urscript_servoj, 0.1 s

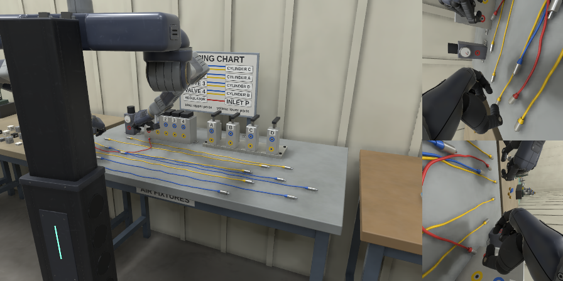R joints -8 84 -132 44 11 17 42, 628 153 913, 61 20 -76, -27 96 3, 12, tips 18 28 106, 18 66 108, 6 44 74, -10 40 66, -21 39 60. L joints 69 81 -127 105 5 -47 48, 493 352 903, 25 54 -80, -91 42 0, 12, tips 17 -28 107, 18 -66 108, 7 -44 74, -10 -40 66, -22 -39 60. Torso joints 647. Base. Camera -701 -522 1366, 92 23 -33, 24 -97 0
servoj([-0.1316, 1.4589, -2.2974, 0.7658, 0.1956, 0.3032, 0.7349]) # right
rq_move(223) # right
set_thumb([0.018, 0.028, 0.106]) # right
set_index([0.018, 0.066, 0.108]) # right
set_middle([0.006, 0.044, 0.074]) # right
set_ring([-0.010, 0.040, 0.066]) # right
set_little([-0.021, 0.039, 0.060]) # right
servoj([1.2089, 1.4070, -2.2092, 1.8353, 0.0954, -0.8288, 0.8430]) # left
rq_move(223) # left
set_thumb([0.017, -0.028, 0.107]) # left
set_index([0.018, -0.066, 0.108]) # left
set_middle([0.007, -0.044, 0.074]) # left
set_ring([-0.010, -0.040, 0.066]) # left
set_little([-0.022, -0.039, 0.060]) # left
set_torso([0.647])
set_base([0.000, 0.000, 0.0000])

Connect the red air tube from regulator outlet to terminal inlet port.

servoj([-0.2161, 1.4006, -2.3263, 0.4987, 0.1064, 0.5284, 0.8409]) # right
set_thumb([0.017, 0.028, 0.106]) # right
servoj([1.2086, 1.4075, -2.2088, 1.8372, 0.0957, -0.8305, 0.8431]) # left
set_thumb([0.017, -0.027, 0.107]) # left
set_little([-0.021, -0.040, 0.059]) # left
set_base([0.000, 0.000, -0.0001])
